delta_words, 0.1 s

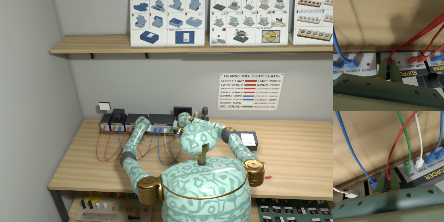R 30 1202 1495, -16 85 50, -96 -25 11, 11. L -218 1195 1534, -12 72 68, -96 -27 11, 11. Base. Camera 1262, -3 57 82, 100 4 0

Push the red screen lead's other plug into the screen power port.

R down 1 away 1 close 11 L up 1 away 5 tipaway 1 close 11 B500500500
